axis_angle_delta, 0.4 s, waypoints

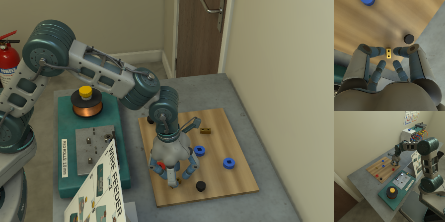R 591 4 59, 13 -3 -99, -29 -96 -1, 36, tips 0 -28 158, 27 0 158, 0 27 158, -27 0 158. Base. Camera 397 -698 959, 17 72 -67, 98 -21 2

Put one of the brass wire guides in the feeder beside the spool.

position: 0.2 -0.1 -1.8; rotation: 0.23 0.97 0.00 7.5; gripper: 3.5; thumb: 0.0 0.3 0.0; index: -0.2 0.0 0.0; middle: 0.0 -0.2 0.0; ring: 0.2 0.0 0.0
base: 0.0 0.0 0.0
